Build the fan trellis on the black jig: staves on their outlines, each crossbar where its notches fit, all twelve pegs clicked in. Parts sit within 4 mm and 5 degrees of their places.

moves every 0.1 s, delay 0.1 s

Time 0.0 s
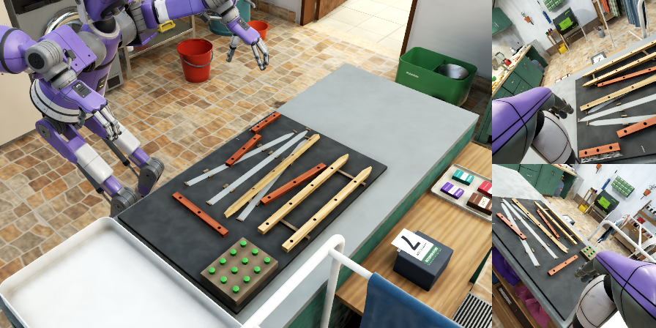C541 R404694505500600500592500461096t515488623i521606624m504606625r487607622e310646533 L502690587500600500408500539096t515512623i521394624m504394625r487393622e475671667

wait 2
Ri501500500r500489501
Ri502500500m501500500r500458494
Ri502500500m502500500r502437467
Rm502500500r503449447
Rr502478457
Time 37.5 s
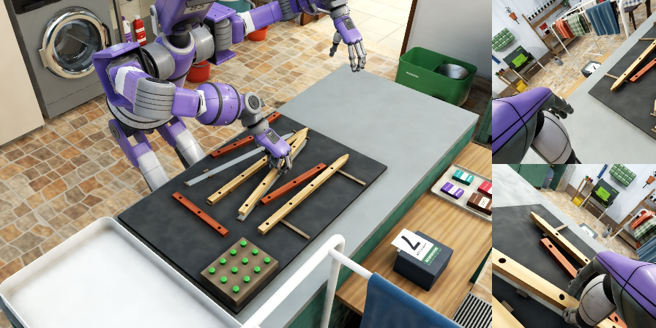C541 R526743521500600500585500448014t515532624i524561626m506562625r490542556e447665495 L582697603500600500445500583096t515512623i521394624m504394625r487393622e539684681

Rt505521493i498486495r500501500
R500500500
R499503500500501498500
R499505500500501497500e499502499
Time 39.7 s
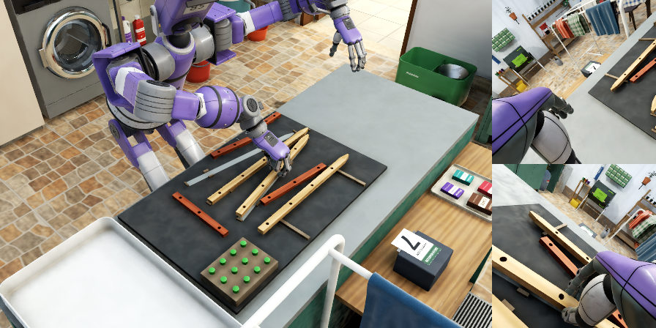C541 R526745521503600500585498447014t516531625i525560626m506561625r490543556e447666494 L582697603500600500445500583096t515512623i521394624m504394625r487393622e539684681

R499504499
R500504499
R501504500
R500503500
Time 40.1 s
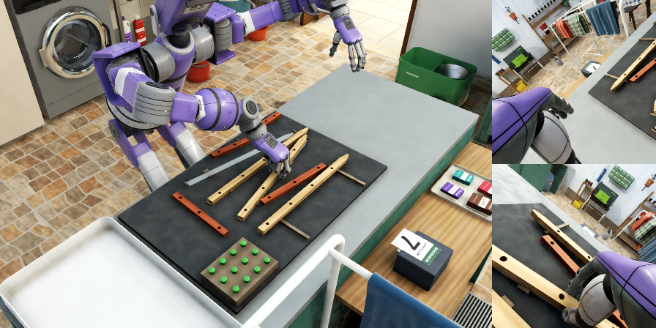C541 R526747521503600500586498449014t516531625i525560626m506561625r490543556e447668494 L582697603500600500445500583096t515512623i521394624m504394625r487393622e539684681

R500502500
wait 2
R500500500t501511497i498493498m500496499
R500499500t500501500i500499500m500499500
Rt500499500i500501500m500501500
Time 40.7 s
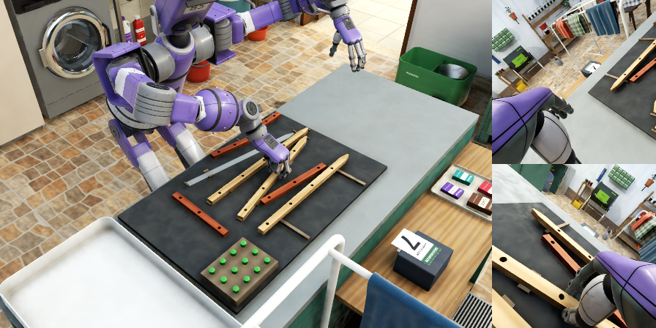C541 R526747521503600500586498449016t516530625i524561626m506562625r490543556e447668494 L582697603500600500445500583096t515512623i521394624m504394625r487393622e539684681

R500498500t500499500i500502500m500502500
Rt500499500i500502500m500502500
R500496500t500498500i500503500m500503500
R500490500t500493499i500509499m500508500r500498504e498491502
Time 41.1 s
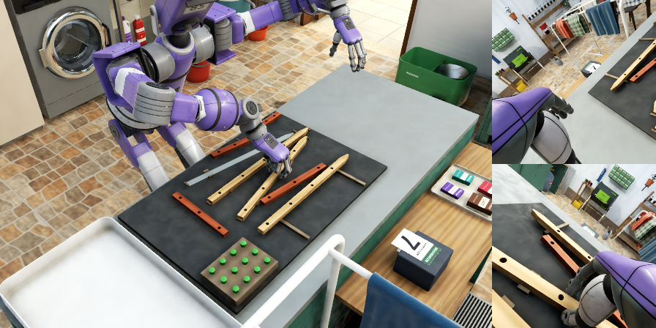C541 R526746521503600500586498449020t516528625i525564626m506564625r490543556e446667494 L582697603500600500445500583096t515512623i521394624m504394625r487393622e539684681

R500483500t500494499i499508499m500506500r500499505e497487503
R501477499500502501500t500496499i499505499r500499505e497485504
R505473495500504501500m500501500r500499505e497485504
R514478487500505501500r500499505e503489506
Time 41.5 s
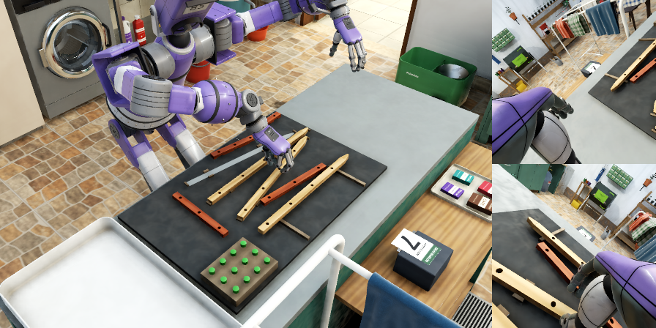C541 R527737520502600500585498447033t515523624i524571625m506570625r490542562e445661495 L582697603500600500445500583096t515512623i521394624m504394625r487393622e539684680

R522485480500506501500t500501500r500499504e509496506
R526492475500506500500e513502506
R526498475500505500500e515505506
R524501477500505500500
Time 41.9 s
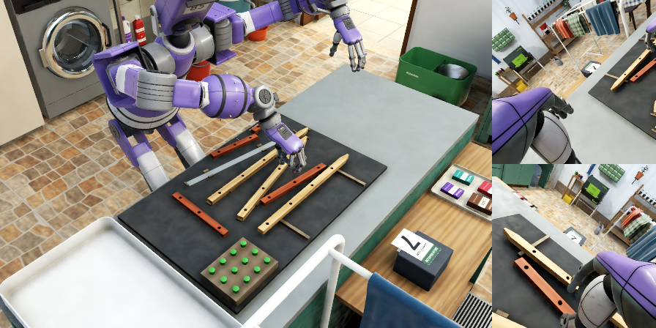C541 R537733510501600500580499440032t516523624i524571625m506570625r490541566e450661498 L582697603500600500445500583096t515512623i521394624m504394625r487393622e539684680

R522500480500504500500
R520501482499504500500
R516504484499503500500
R513508487500503500500
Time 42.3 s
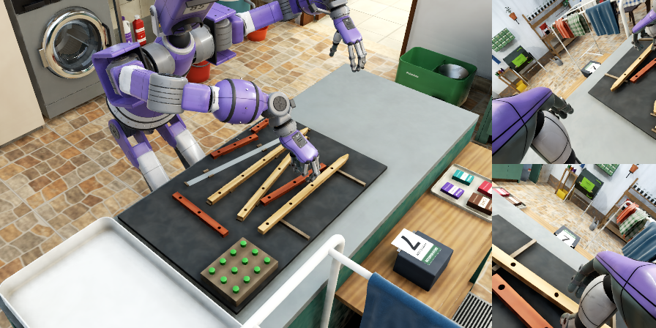C541 R546734503500600500576500436032t516524624i524571625m506570625r490541566e456665500 L582697603500600500445500583096t515512623i521394624m504394625r487393622e539684680

R509511491500502500500
R505511496
R502510498e504502502
Re501500501
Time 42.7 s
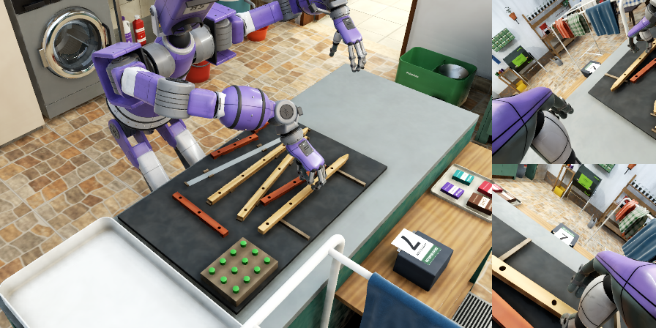C541 R548738500500600500575500434032t516524624i524571625m506570625r490541566e458668501 L582697603500600500445500583096t515512623i521394624m504394625r487393622e539684681

R500501500
hold
hold
R500505500
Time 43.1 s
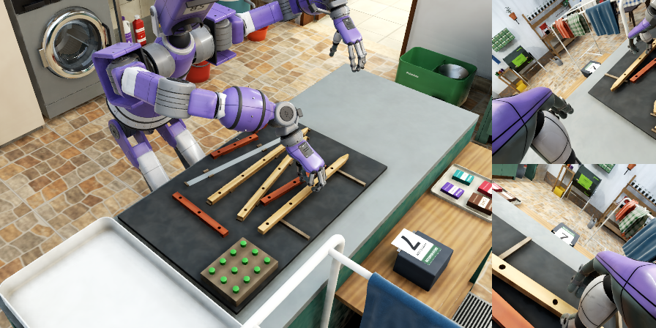C541 R548739500500600500575500434032t516524624i524571625m506570625r490541566e458668501 L582697603500600500445500583096t515512623i521394624m504394625r487393622e539684680

R500510500
R500512500
R500510500
R500509500
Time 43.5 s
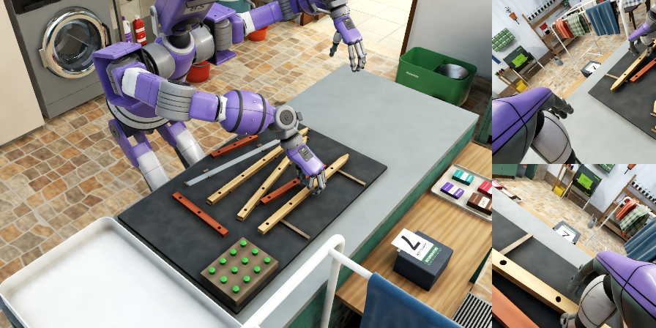C541 R548743500500600500575500434032t516524624i524571625m506570625r490541566e459671501 L582697603500600500445500583096t515512623i521394624m504394625r487393622e539684680

R501507500
hold
R500501500
hold
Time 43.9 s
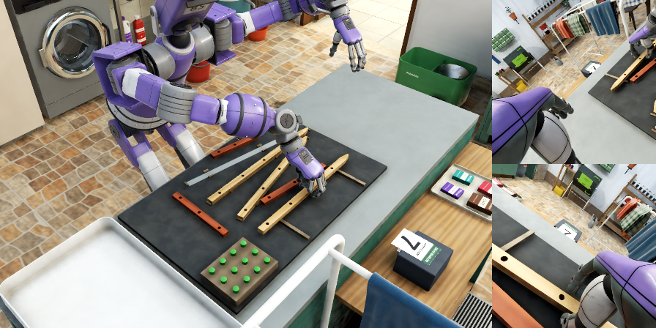C541 R548745500500600500575500434032t516524624i524571625m506570625r490541566e460672501 L582697603500600500445500583096t515512623i521394624m504394625r487393622e539684680

hold
Rt499501500i500498500m500497500
Rt499503500i500496500m500495500
Ri500496500m500495500
Rt500503500i500496500m500495500
Rt500503500i500496500m500495500
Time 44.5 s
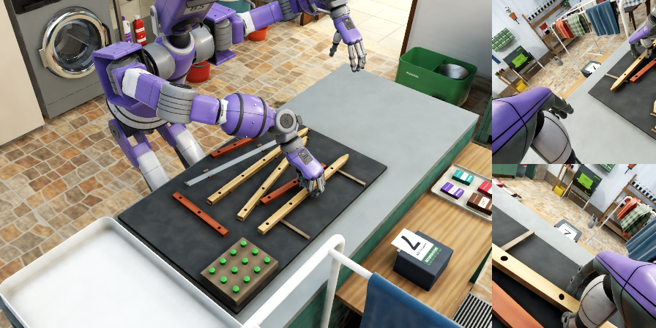C541 R548745500500600500575500434024t515526624i524566625m506565625r490541566e460672501 L582697603500600500445500583096t515512623i521394624m504394625r487393622e539684680

Rt500503500i500496500m500495500
Rt500503500i500496500m500495500
Rt500503500i500495500m500499499
Rt500499500i500495500m500500499
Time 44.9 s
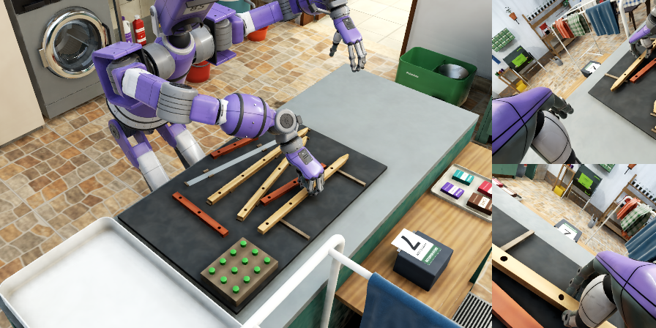C541 R549744500500600500575500434018t515528624i524562625m506561626r490541566e459672501 L582697603500600500445500583096t515512623i521394624m504394625r487393622e539684680

Ri500497500
Rt501507499i499498499m500495499
Rt502517496i499495498m500492498r500500497
R500499500t502522493i498492497m499490496
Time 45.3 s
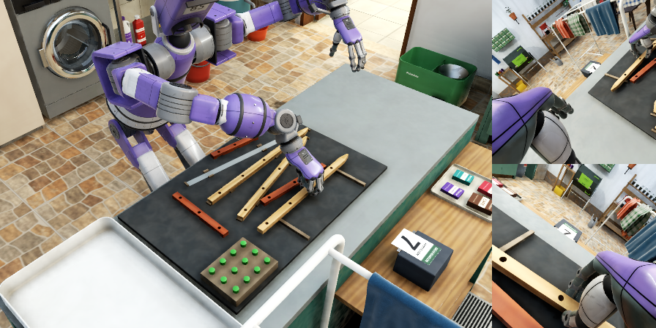C541 R548744500500600500575500434016t515529624i524560625m507560625r490541565e459672501 L582697603500600500445500583096t515512623i521394624m504394625r487393622e539684680

R500493500r500500497
R500484500i499490497m499489496r500500497
R499475501500502500500t501519494m500489495e498484503
R496470501500504500500r500500497
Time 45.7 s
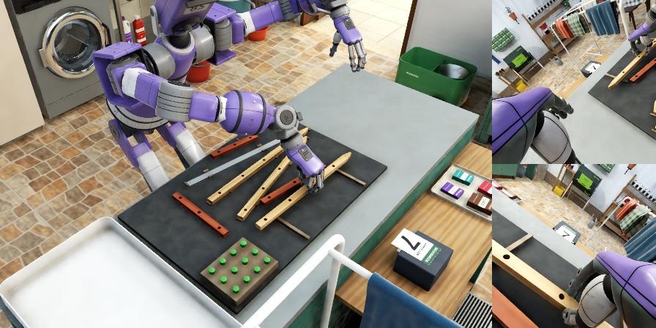C541 R548739500500600500575500433015t515530624i524560626m506560626r490541561e459668501 L582697603500600500445500583096t515512623i521394624m504394625r487393622e539684680

R485474505500505500500
R472481508500506500500r500501497
R464489510500507500500e476480493
R462496510500507501500
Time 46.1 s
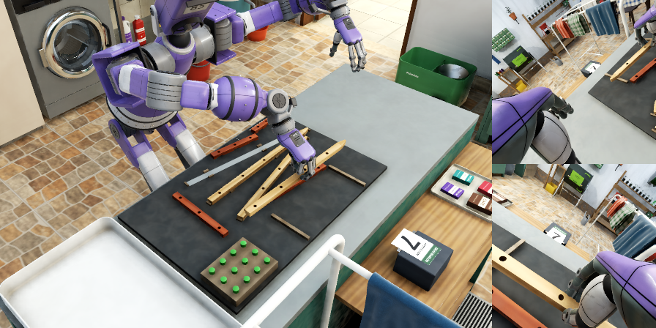C541 R538730503501600500569499427015t515530624i524559625m507560625r490541558e451660499 L582697603500600500445500583096t515512623i521394624m504394625r487393622e539684681

R463500510500506501500r500501498
R466501510501505501500
R469500509501505500500e482500492
R473500508500505500500e484505491
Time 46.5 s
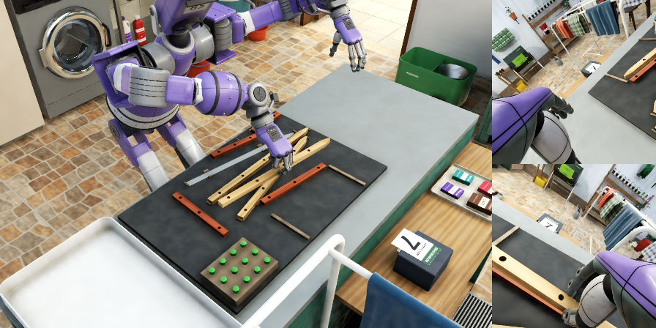C541 R524730507501600500563500422015t515530624i524559625m507560625r490542556e442657496 L582697603500600500445500583096t515512623i521394624m504394625r487393622e539684681

R476500507500504501500
R480501506500503501500
R488500504
hold
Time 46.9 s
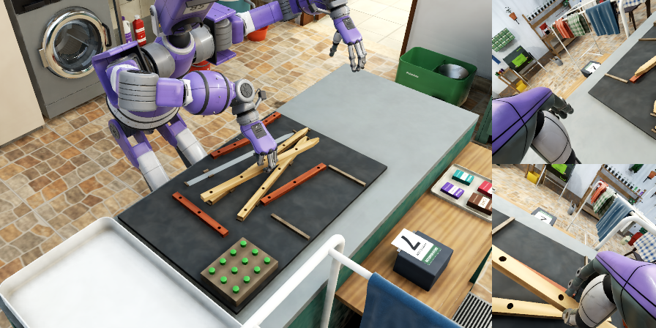C541 R515730509501600500559499419015t515530624i524559625m507560625r490542556e438658493 L582697603500600500445500583096t515512623i521394624m504394625r487393622e539684681

hold
R500500500
B499500500
B491503500
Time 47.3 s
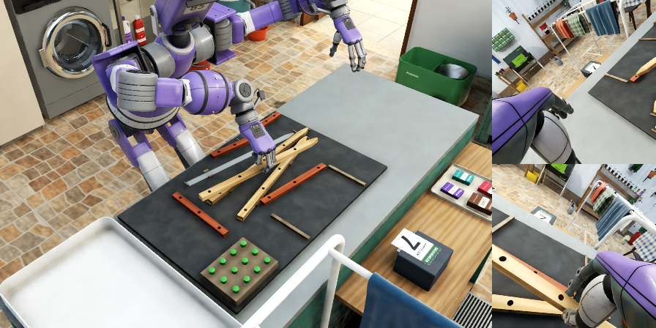C541 R515730509500600500559500419015t515530624i524559625m507560625r490542556e438658493 L582697603500600500445500583096t515512623i521394624m504394625r487393622e539684681

B478509500
B464515500
B453519500
B448521500
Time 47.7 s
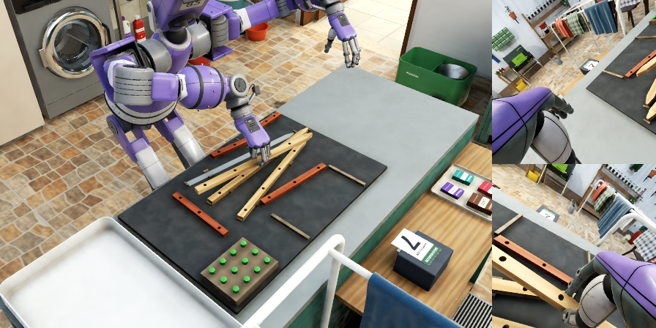C541 R509730522500600500559500419015t515530624i524559625m507560625r490542556e431658506 L576697615500600500445500583096t515512623i521394624m504394625r487393622e532684693

B450521500
B456518500
B470512500
Rt503520494i498491497m498488495r500501500 B485506501
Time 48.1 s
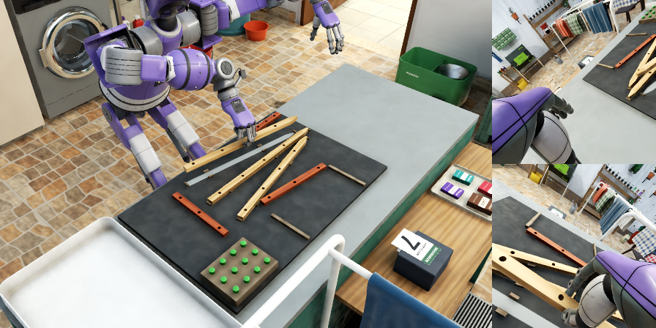C541 R500729541501600499559499419015t515530624i524559625m507560625r490542556e423658524 L567697635500600499445501583096t515512623i521394624m504394625r487393622e524684712

hold
hold
hold
hold
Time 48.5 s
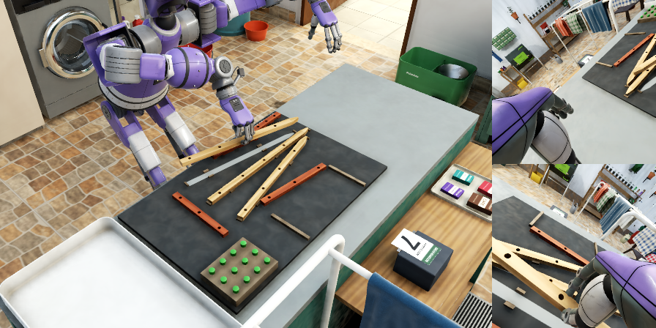C541 R500730541500600500559500419015t516529624i524560625m505558625r490543556e423658525 L567697634500600500445500583096t515512623i521394624m504394625r487393622e523684712

hold
Rt501521493m500490495
hold
hold
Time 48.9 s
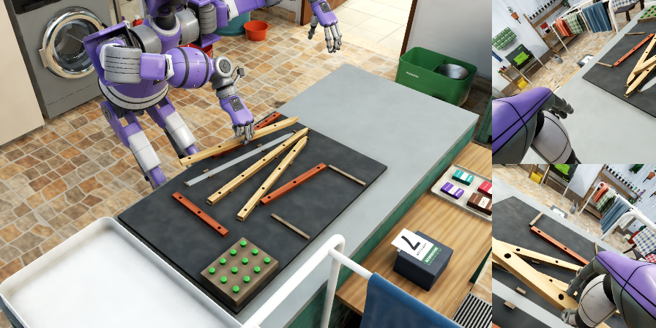C541 R500730541500600500559500419015t516529624i524560625m506559625r490543556e423658525 L567697635500600500445500583096t515512623i521394624m504394625r487393622e523684712

R501507501500498500500
R501514502499496500500
R502519502498494501500
R502519502498494501500t500520493
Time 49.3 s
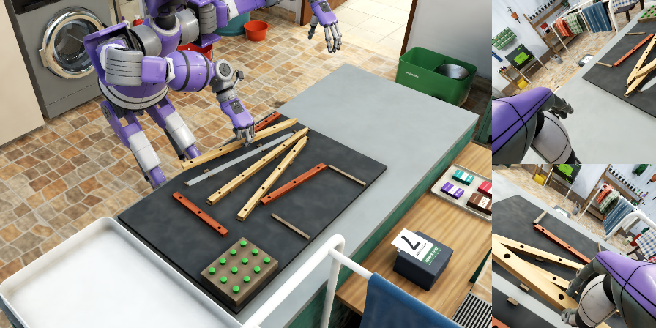C541 R501735542500600498563499423014t516529624i524560625m506559625r490543556e424661525 L567697635500600500445500583096t515512623i521394624m504394625r487393622e523684713

R502518502
R501515502
R501512501
R501509501e504501501
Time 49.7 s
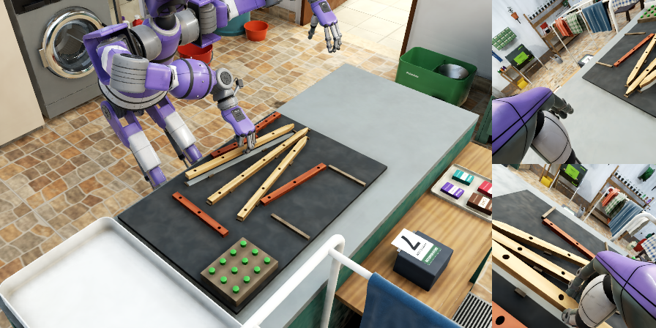C541 R501742542499600497566498424014t515530624i524560625m506559625r490543556e426665524 L567697635500600500445500583096t515512623i521394624m504394625r487393622e523684713

R500505500e502499501
R500501500
hold
hold
R500503500500501499500
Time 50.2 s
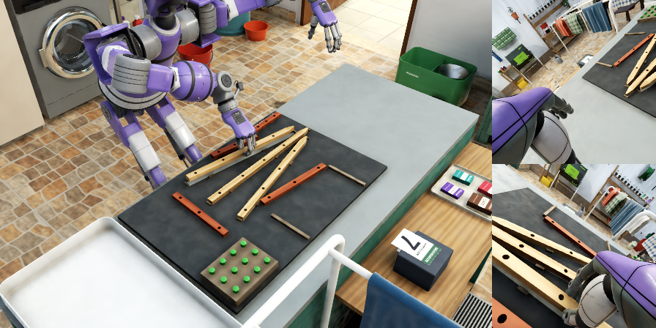C541 R501743543499600498565498424014t515530624i524560625m506559625r490543556e427665524 L567697635500600500445500583096t515512623i521394624m504394625r487393622e523684713

R500506500
R500507500501501499500
R500505500
R500505499
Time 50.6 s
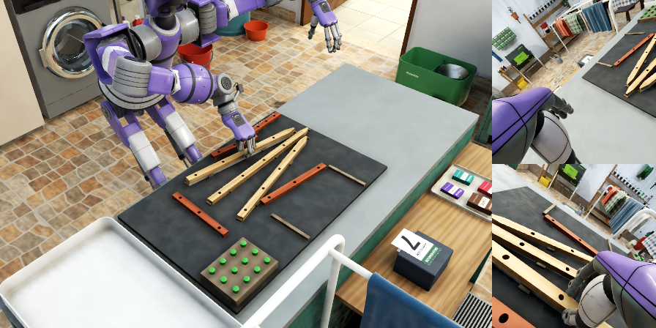C541 R501745543501600498564498424014t515530624i524560625m506559625r490543556e427667524 L567697635500600500445500583096t515512623i521394624m504394625r487393622e523684713

R500505500
R500504500
R500503500t499520494
hold
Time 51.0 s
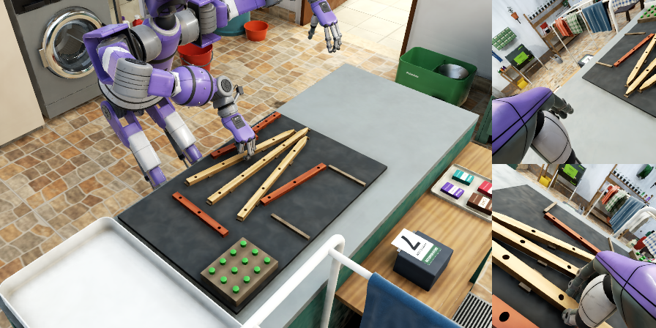C541 R501747543501600498564498423014t515529624i524559625m506559625r490543556e428668524 L567697635500600500445500583096t515512623i521394624m504394625r487393622e523684713

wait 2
R500501500t500510497i499496498m500495497
R500500500t500501500i500501500m500500501
R500499500t500499500m500501500
Rt500499500i500501500m500501500
R500498500t500498500i500502500m500502499
R500496500t500498500i500503500m500503500
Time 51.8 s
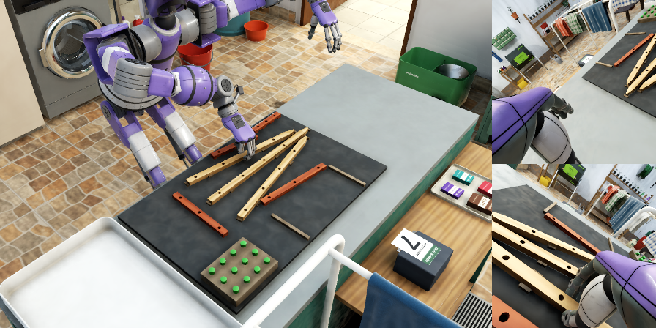C541 R501747543501600498564498423019t515527625i524561625m506561626r490543556e428667524 L567697635500600500445500583096t515512623i521394624m504394625r487393622e523684713

R500490500t500493500i500509500m500510500r500498504
R500484500t500495500r500499505
R501476502500499500500t500498500m500506500r500499505e496484504
R502473507500498501500t500501500r500499505
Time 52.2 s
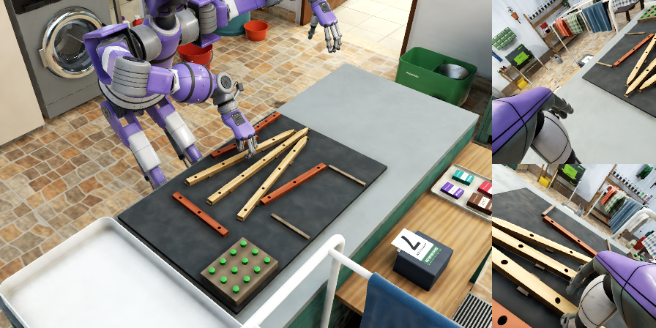C541 R501742543501600499564498424033t515522625i524570625m506570625r490542560e426664524 L567697635500600500445500583096t515512623i521394624m504394625r487393622e523684713

R508478519500497501500r500499505
R514485532500497500500r500499504
R518493540500497500500e529493517
R518498543501496500500e532496520
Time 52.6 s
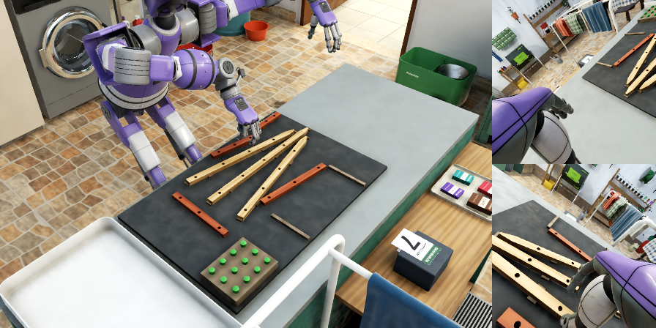C541 R505733552501600498567498426032t515523625i524570625m506570625r490541565e433659530 L567697635500600500445500583096t515512623i521394624m504394625r487393622e523684713

R518500543501496500500e532497522
R517500541501497500500
R516500538500497500500
R515500533500497500500
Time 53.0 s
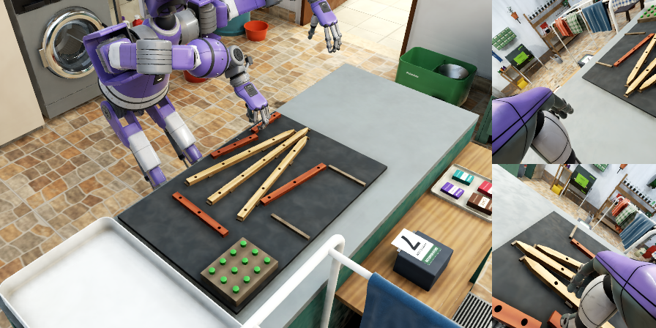C541 R512733570500600499571499430032t515523625i524570625m506570625r490541566e446659539 L567697635500600500445500583096t515512623i521394624m504394625r487393622e523684713

R513500531501497500500
R511501527501498500500e518501518
R510505523500498500500e516501517
R508509519500498500500
